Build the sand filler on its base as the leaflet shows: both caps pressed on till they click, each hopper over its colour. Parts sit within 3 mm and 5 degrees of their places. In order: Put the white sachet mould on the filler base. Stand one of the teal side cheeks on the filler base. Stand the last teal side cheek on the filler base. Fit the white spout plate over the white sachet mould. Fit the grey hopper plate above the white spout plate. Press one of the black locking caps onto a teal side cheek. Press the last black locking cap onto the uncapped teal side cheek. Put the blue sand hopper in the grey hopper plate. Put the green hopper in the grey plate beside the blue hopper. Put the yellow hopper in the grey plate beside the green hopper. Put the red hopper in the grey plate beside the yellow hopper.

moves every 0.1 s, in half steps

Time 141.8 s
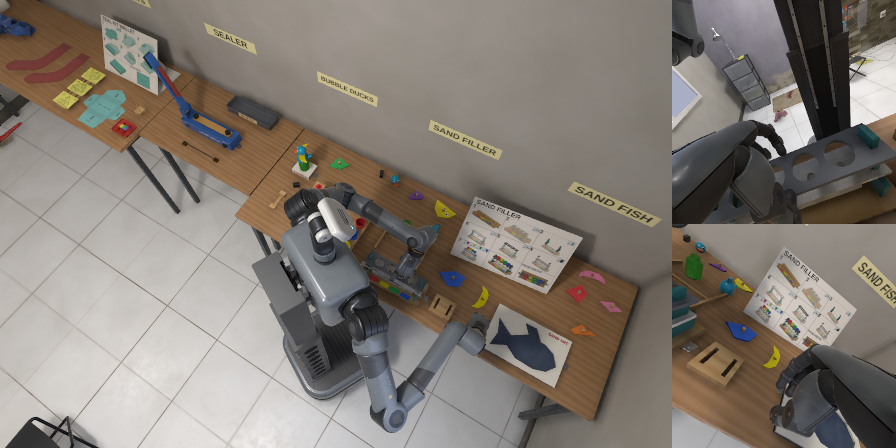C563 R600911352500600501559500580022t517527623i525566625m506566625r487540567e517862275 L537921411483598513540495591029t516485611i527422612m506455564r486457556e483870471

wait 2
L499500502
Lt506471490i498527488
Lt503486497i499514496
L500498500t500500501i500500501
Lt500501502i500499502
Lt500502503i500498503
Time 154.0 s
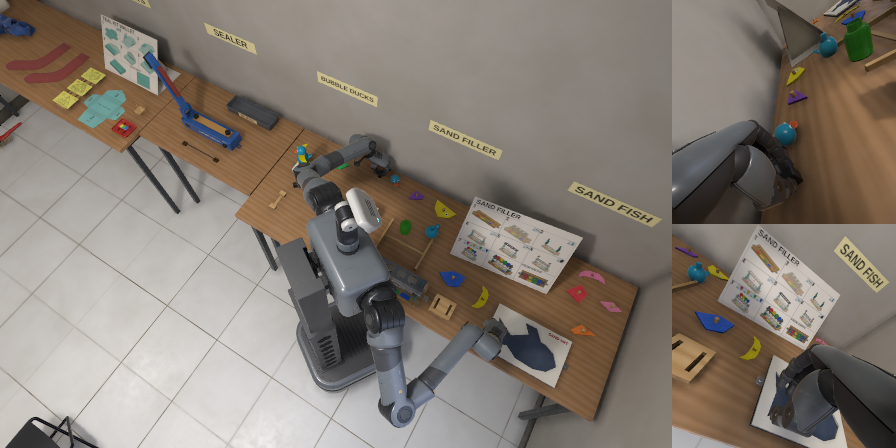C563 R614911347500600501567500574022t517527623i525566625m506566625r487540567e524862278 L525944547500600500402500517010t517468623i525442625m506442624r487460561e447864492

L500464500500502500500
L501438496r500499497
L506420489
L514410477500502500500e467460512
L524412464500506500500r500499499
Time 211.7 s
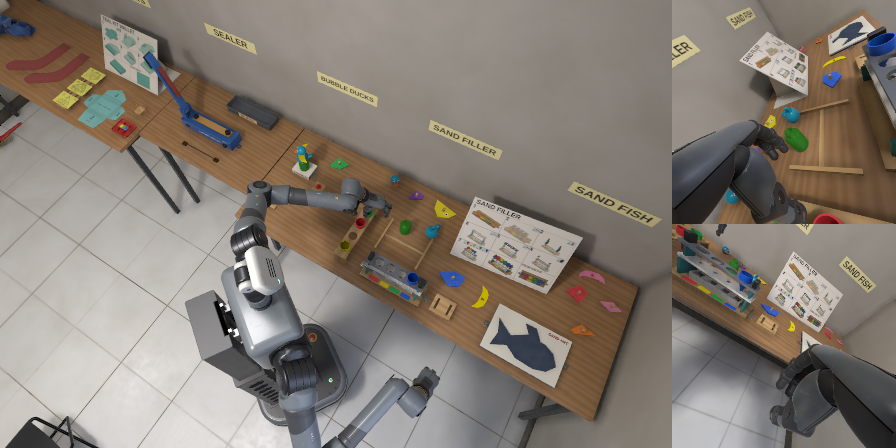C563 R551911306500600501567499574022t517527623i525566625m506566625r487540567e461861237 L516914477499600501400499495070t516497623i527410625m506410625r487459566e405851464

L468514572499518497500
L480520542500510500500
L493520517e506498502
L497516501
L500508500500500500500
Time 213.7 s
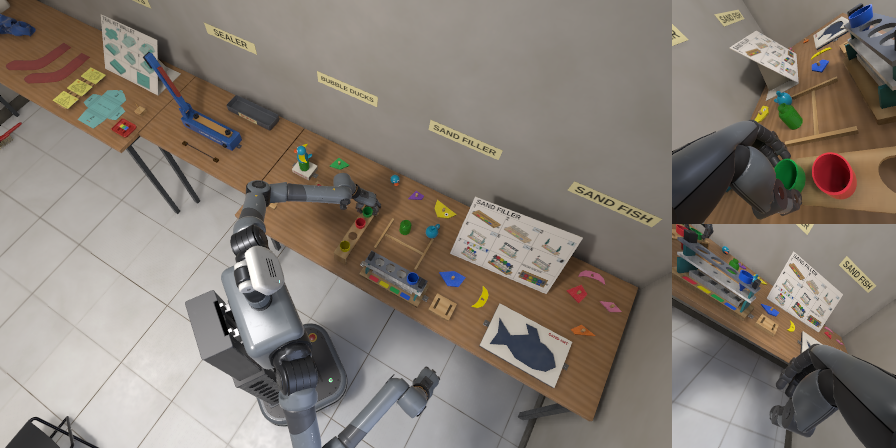C563 R551911306500600501567500574022t517527623i525566625m506566625r487540567e461861237 L509928486500600500400500505040t517482624i526426625m506426625r487459566e404851464

Lt500501500i499506500
Lt500497499i500502499m500503499
Lt501490498i500504498m500506498r500500498
Lt501487498i500504499m500507498r500500497
hold
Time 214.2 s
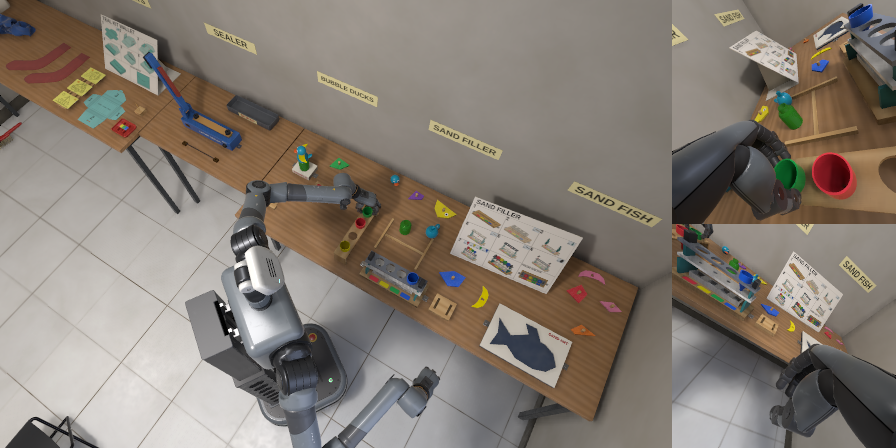C563 R551911306500600501567500574022t517527623i525566625m506566625r487540567e461861237 L509928486500600500400500505038t517482623i526427624m506427624r487459564e404851464

Li500505500r500500497
L500496500i500506499r500500497
L500482500
L498462499r500500497
L498436499t501488498
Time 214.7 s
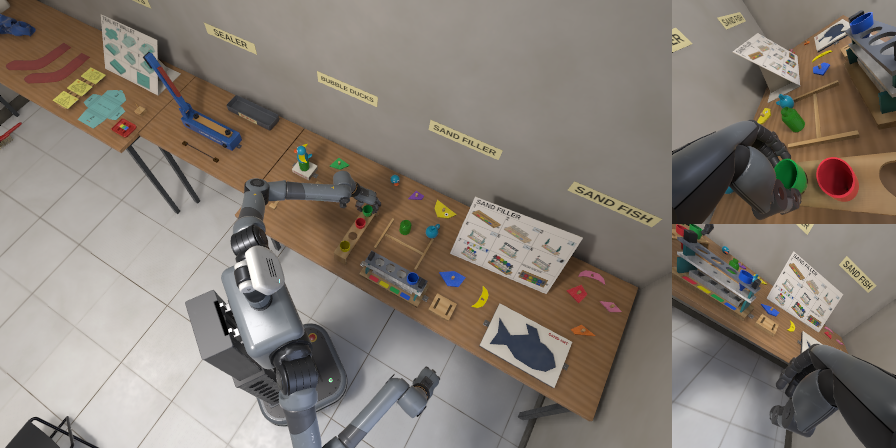C563 R551911306500600501567500574022t517527623i525566625m506566625r487540567e461861237 L508923486500600500400500504038t517481623i526427625m506427624r487459560e403850464

L501414496i500506499r500499497
L509408480500494500500t501487498m500507498
L515416459500488500500t501486498i500507499
L526446433499482502500t501485497m500508498r500499499
L537472411499476502500
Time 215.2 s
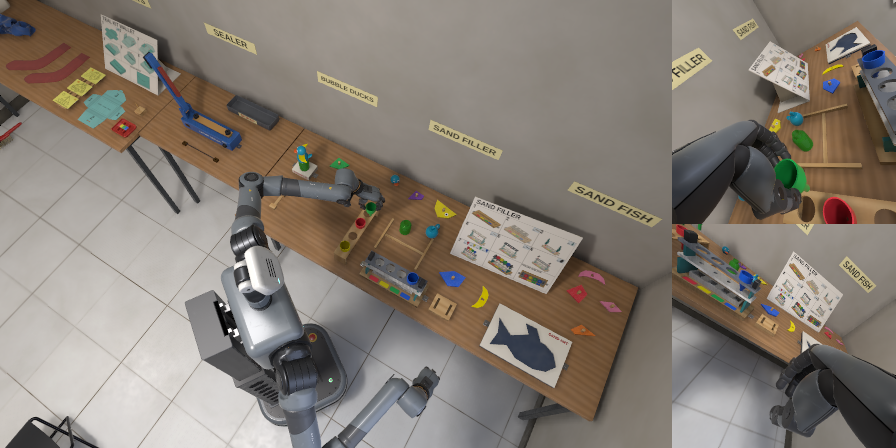C563 R551911306500600501567500574022t517527623i525566625m506566625r487540567e461861237 L513903475499600500400499494037t517481623i526427625m506427624r487458557e400842467

L542486402500472500500i499508498
L542488402500470500500
L541488400500472500500
L540488402500472500500
L540488402500472500500
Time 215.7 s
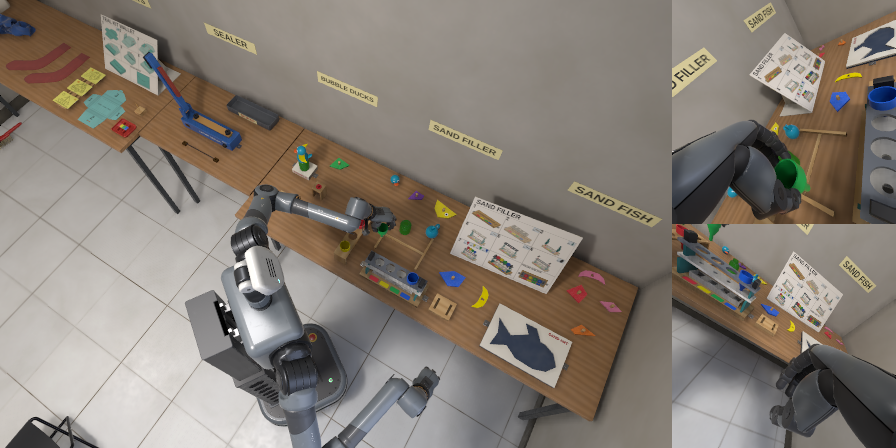C563 R551911306500600501567500574022t517527623i525566625m506566625r487540567e461861237 L523900451500600500405500470037t517481623i526428624m506428624r486457557e411856462

L542488402500472500500
L542488404500472500500
L542490404500472500500
L542490402500472500500e588524449
L540488404500472500500
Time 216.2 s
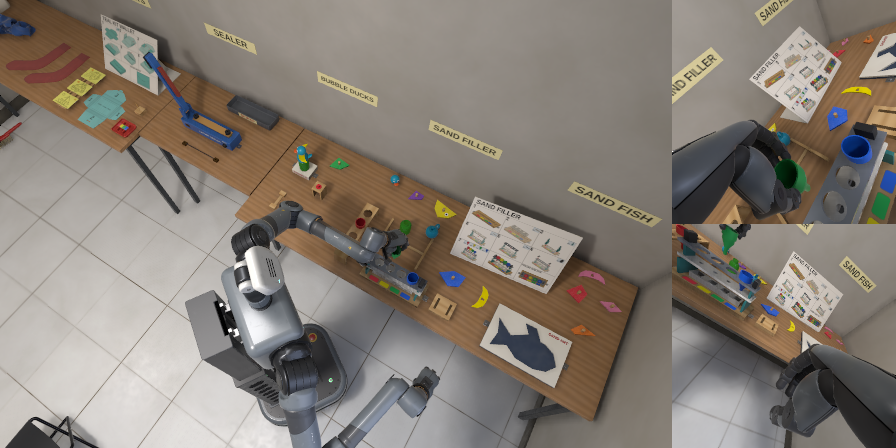C563 R551911306500600501567500574022t517527623i525566625m506566625r487540567e461861237 L536896422500600500418500443037t517481623i526428624m506428624r486457557e433866450

L537492411502474501500
L533498424502478501500
L519510454500486500500
L506518483
L500516500
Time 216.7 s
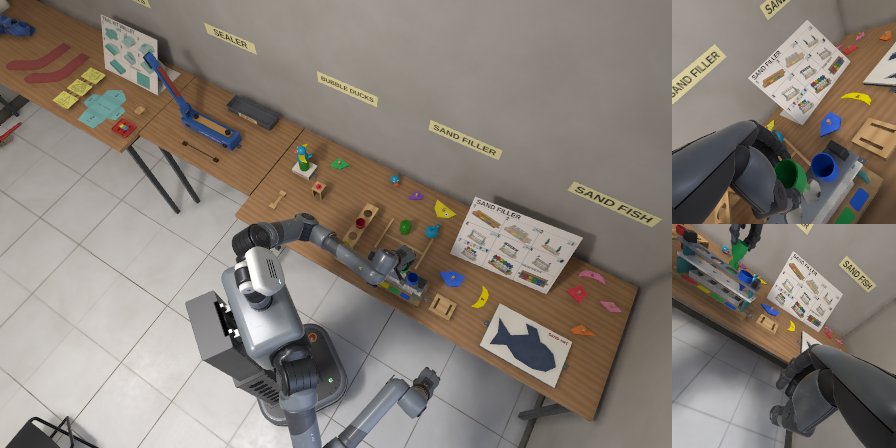C563 R551911306500600501567500574022t517527623i525566625m506566625r487540567e461861237 L541898408500600501427500432037t517481623i526428624m506428624r486457557e446869438

L499508502
hold
hold
hold
hold
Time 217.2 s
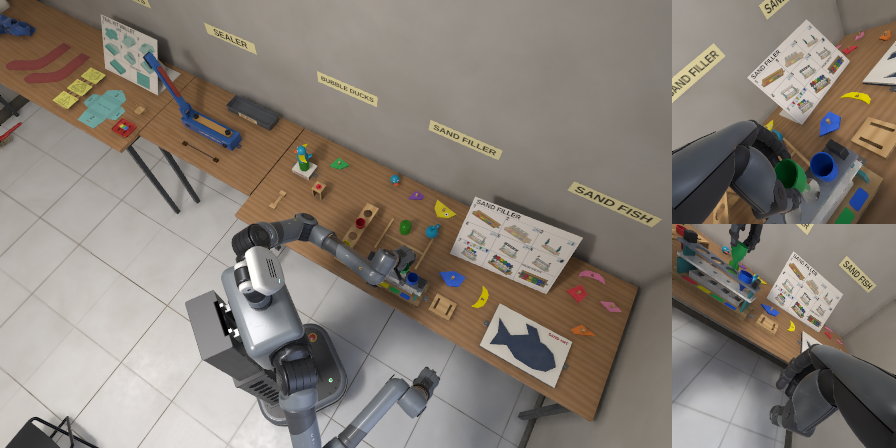C563 R551911306500600501567500574022t517527623i525566625m506566625r487540567e461861237 L541898408500600501426500432037t517481623i526428624m506428624r486457557e446869437

hold
hold
L499506502497500501500
L499514504497500503500
L499526504497500503500
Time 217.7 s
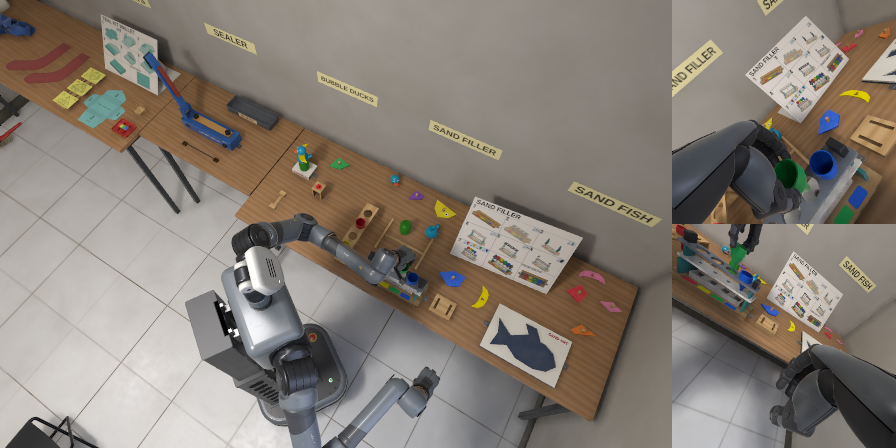C563 R551911306500600501567500574022t517527623i525566625m506566625r487540567e461861237 L541900409499600499426498432037t517481623i526428624m506428624r486457557e446869437

L499538502497500503500
L500544500
L500542500
L500532500
L500520500
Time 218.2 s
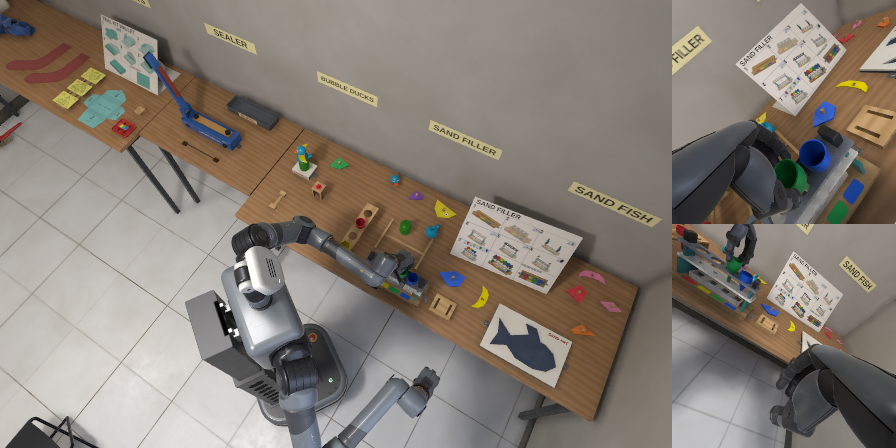C563 R551911306500600501567500574022t517527623i525566625m506566625r487540567e461861237 L541911409497600498426497432037t517481623i526428624m506428624r486457557e444872436

L499514502
L497512501
L500510500
L500510500
L500512500
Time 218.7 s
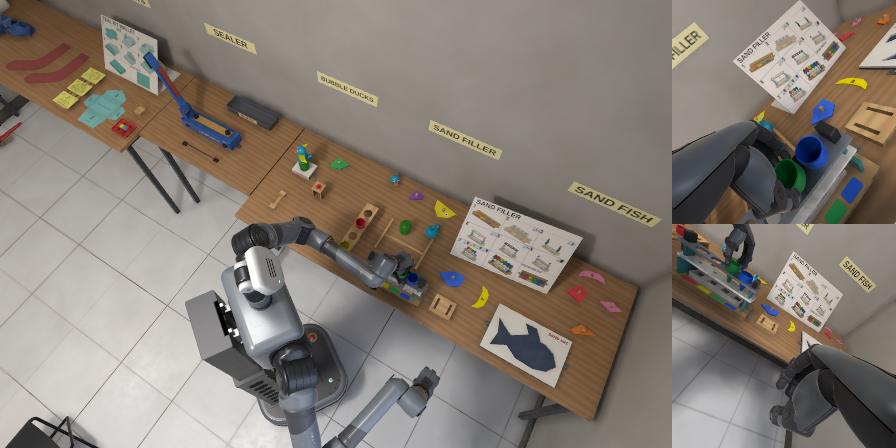C563 R551911306500600501567500574022t517527623i525566625m506566625r487540567e461861237 L541914409498600498426497433037t517481623i526428624m506428624r486457557e443872435

L499512502
L499510502
L499512502500498500500
L500512500
Li500506499m500506499
hold
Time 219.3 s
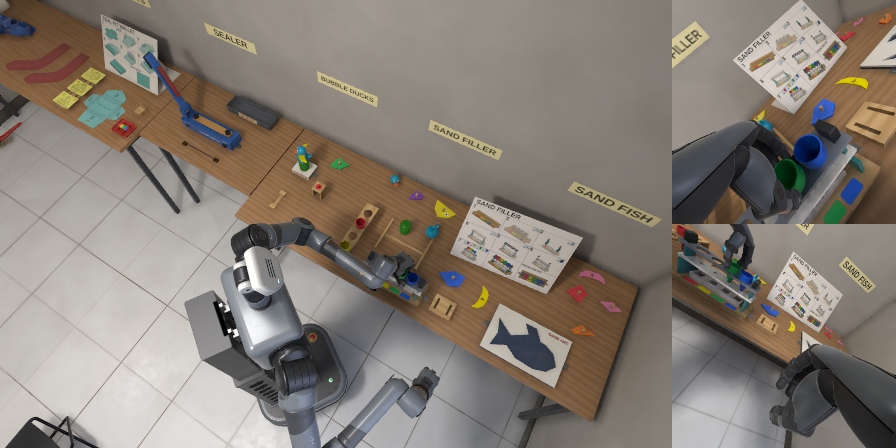C563 R551911306500600501567499574022t517527623i525566625m506566625r487540567e461861237 L541915409498600498427498432037t517482623i526428624m506428624r486457557e443873435

hold
L497508501t500492499i500503500m500503499
L497504501t500501500i500501500m500501500
L499504502i500499500m500499500
Lt500501500i500498500m500498500
Lt500501500i500497500m500497500
L498496499t500502500i500497500m500497500
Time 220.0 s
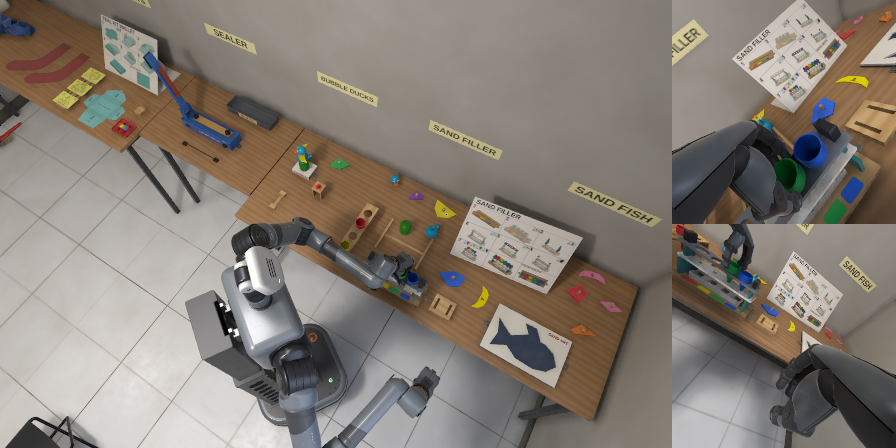C563 R551911306500600501567500574022t517527623i525566625m506566625r487540567e461861237 L541915409498600498427497432043t516485623i526425624m506425624r486457557e443873435

L498482499t500508500i501491500m500491500r500501504
L497466501500502500500t500513500i501486500m500486500r500502506
L486444510500512500500t500510500i501488500m500488500r500502507
L466434521500522500500m500493500r500501505
L439458539500538500500r500500504e428482567
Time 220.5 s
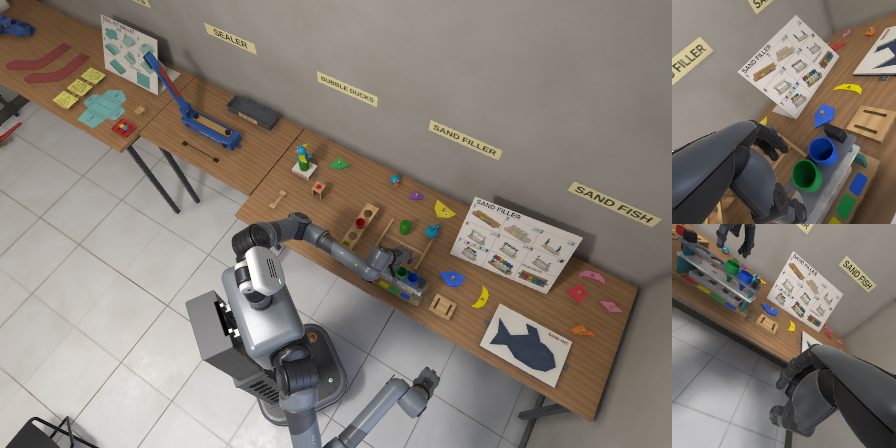C563 R551912306500600501567500574022t517527623i525566625m506566625r487540567e461861237 L536903412498600498419497441069t516497623i527411624m506411624r487460565e440871440

L418488553501554498500e391474583
L408502558501560498500e370460582
L406506558500562500500
L408508556500562500500
L408508556498560499500
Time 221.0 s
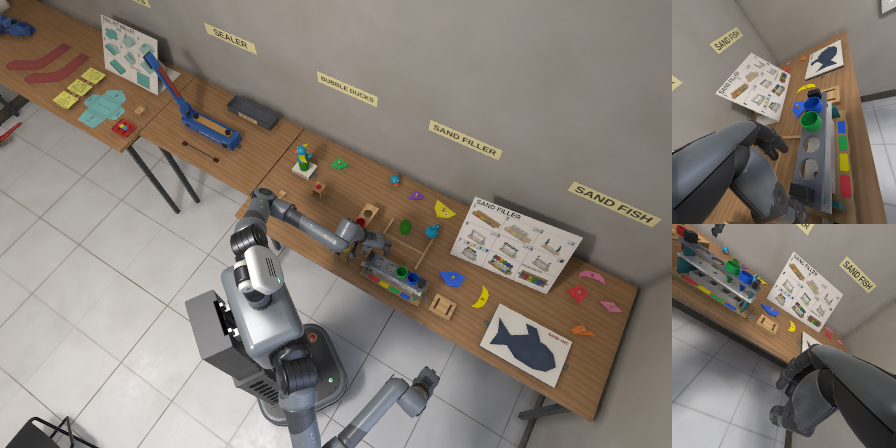C563 R551911306500600501567500574022t517527623i525566625m506566625r487540567e461861237 L512904428498600501400498493070t516497623i527411624m506411624r487459566e407859460

L408506556498560499500
L408508558498560499500
L412514558498558499500
L419520556498554499500
L439540545498540499500
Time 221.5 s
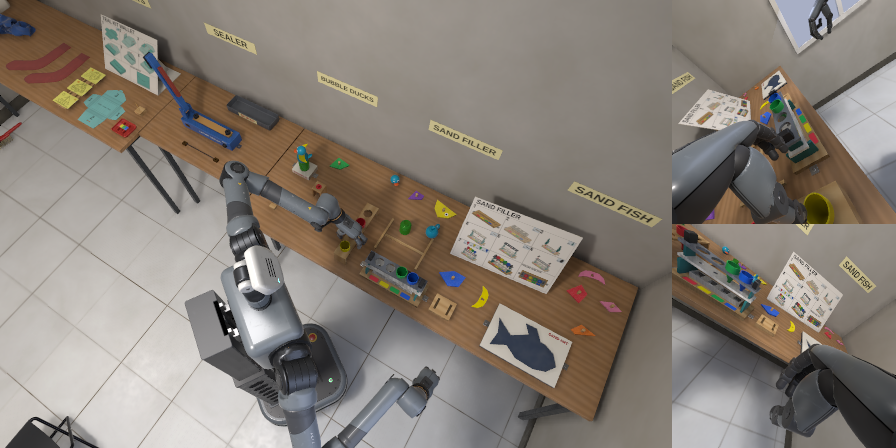C563 R551911306500600501567499574022t517527623i525566625m506566625r487540567e461861237 L488908443500600501411499545070t516497623i527411624m506411624r487459566e388826468

L460560531500526500500
L480556517500514500500
L493538508
L499520502
L500508500
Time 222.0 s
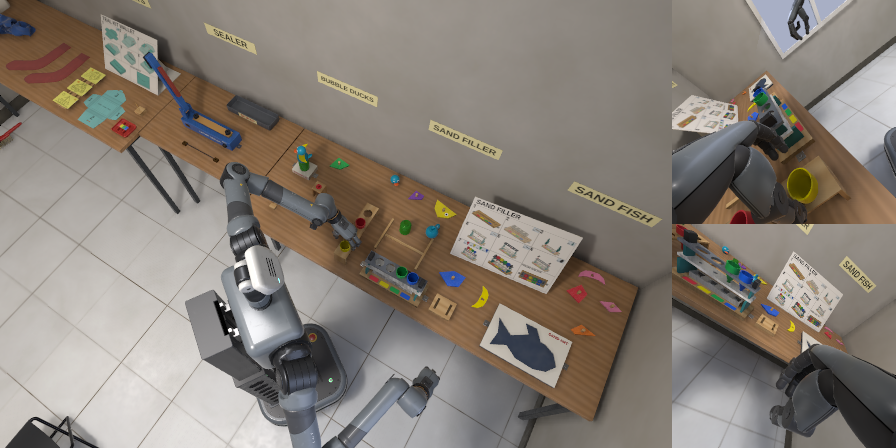C563 R551911306500600501567500574022t517527623i525566625m506566625r487540567e461861237 L485919445500600500415500553070t516497623i527411624m506411624r487459566e387828467

L500502500
hold
hold
L496512501t500493500i499506500m500505500
L494522500
L494532500498500499500t500494500i499506500m500505500
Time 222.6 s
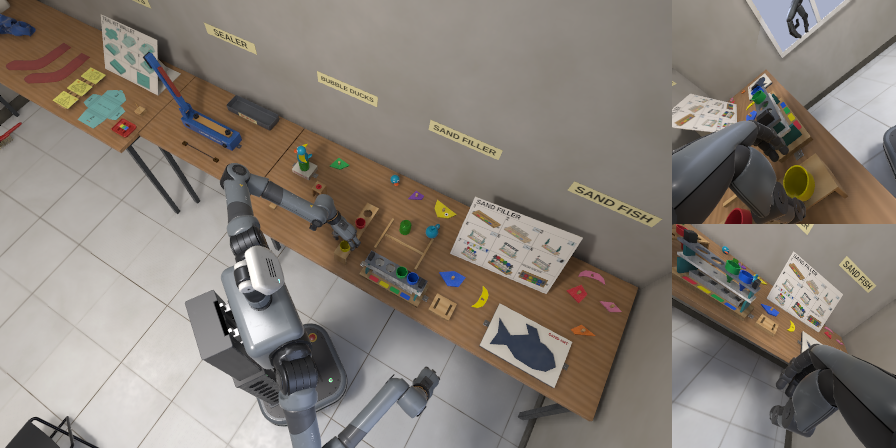C563 R551911306500600501567500574022t517527623i525566625m506566625r487540567e461861237 L484921445499600501415499553061t516492623i527415624m506414624r487459566e387829467

L496536501t500495500i499506500m500505500
L496532501t500495500m500505500
L497522501t500495500i500505500m500505500
L500512500t500496500i500505500m500505500
Lt500496500i500504500m500505500
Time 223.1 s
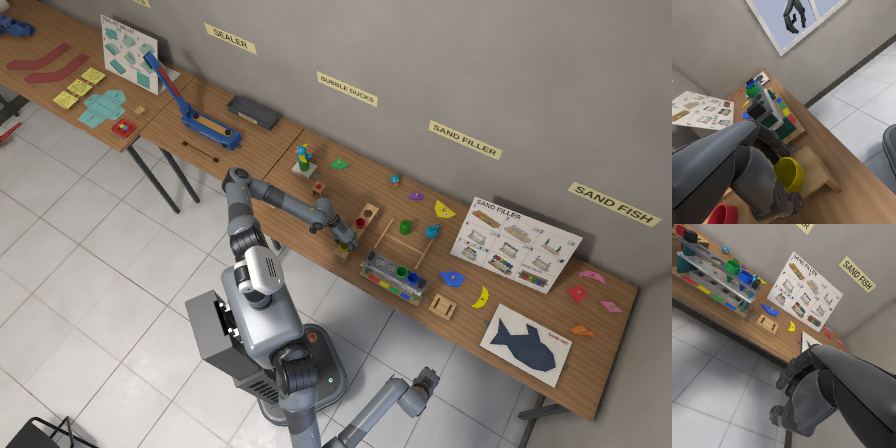C563 R551911306500600501567500574022t517527623i525566625m506566625r487540567e461861237 L483928445500600500415500553048t516486623i526422624m506421624r487459566e388834466

Lt500496500i500505500m500505500
Lt500496500i500504500m500505500
Lt500496500i500504500m500505500
Lt500499500i500500501m500500501
Lt501494499i500502499m500502499r500500499
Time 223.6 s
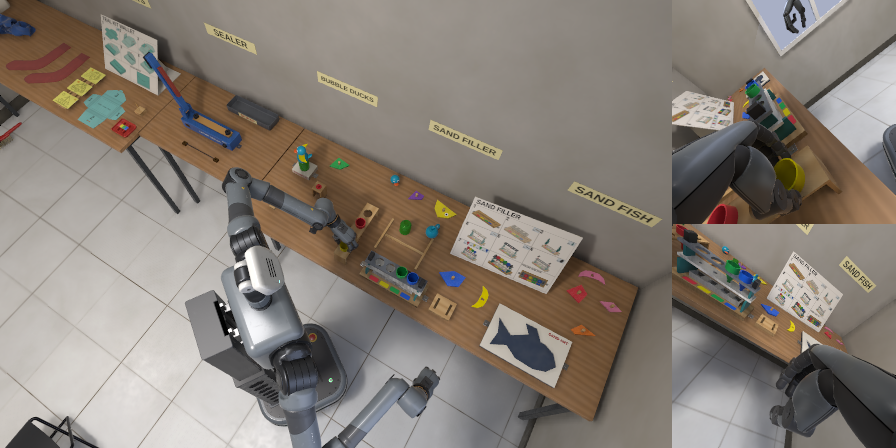C563 R551911306500600501567500574022t517527623i525566625m506566625r487540567e461861237 L483928445500600500415500553040t516483624i526427625m506426625r487459566e388834466

Lt501487498i500506499m500505498r500500497
Lt501484497i499508498m500507497
Lm500507498r500500497
Lt501485497i499509498m500508498r500500497
hold
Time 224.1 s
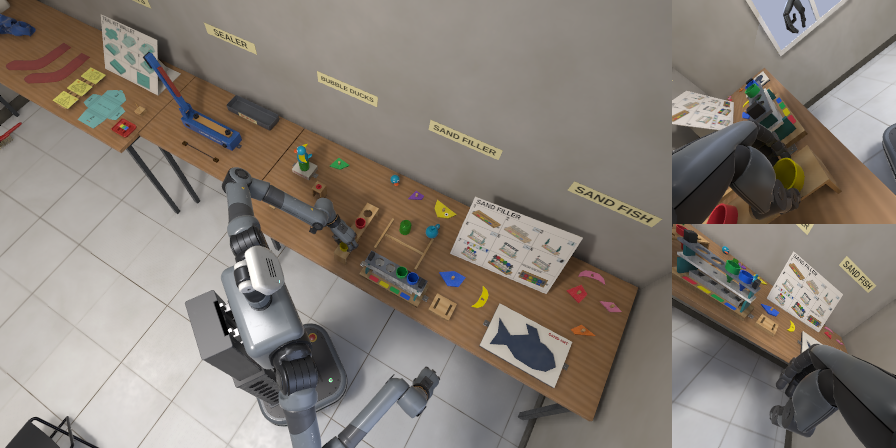C563 R551911306500600501567500574022t517527623i525566625m506566625r487540567e461861237 L483929445500600500415500553037t516481623i526428624m506427624r487459562e388834466

Li499508499r500500497
Le492518493
L501498498r500499497e476536484
Le472550476
Le474558471
